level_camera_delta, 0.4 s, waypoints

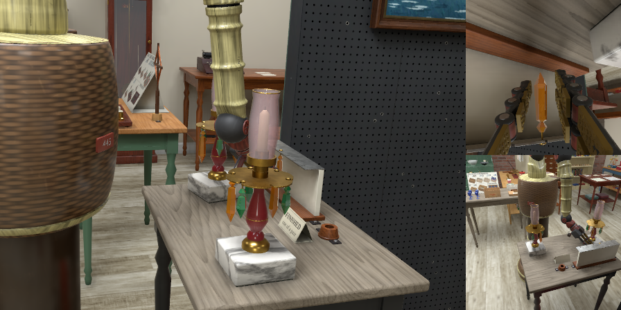R 127 440 1429, 41 62 67, -85 0 53, 31. Base. Camera 524, 1 26 96, 100 -6 0

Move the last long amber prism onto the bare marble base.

R504513502499506500500 B500500500
